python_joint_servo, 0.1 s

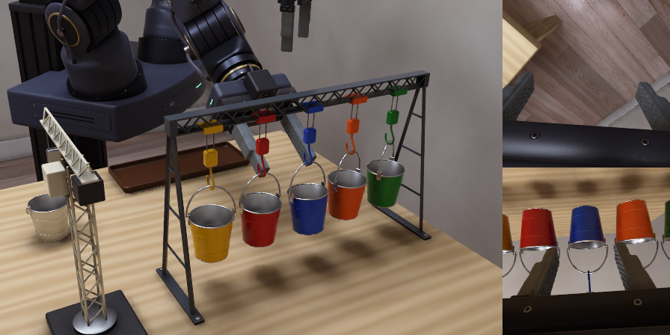R joints 8 27 -22 105 39 -25 -37, 553 -512 113, 65 -55 -53, 64 77 -1, 60. L joints -42 42 -4 80 -14 71 45, 442 -63 157, 0 0 -100, 0 100 0, 110. Torso joints 444. Camera 724 -1144 426, -29 85 -44, 94 33 2
right.servo_j([0.145, 0.478, -0.376, 1.837, 0.677, -0.428, -0.643])
right.gripper.move(0.060)
left.servo_j([-0.729, 0.737, -0.069, 1.397, -0.239, 1.241, 0.778])
left.gripper.move(0.110)
torso.move(0.444)

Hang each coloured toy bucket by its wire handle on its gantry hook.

right.servo_j([0.071, 0.380, -0.403, 1.957, 0.726, -0.466, -0.690])
right.gripper.move(0.090)
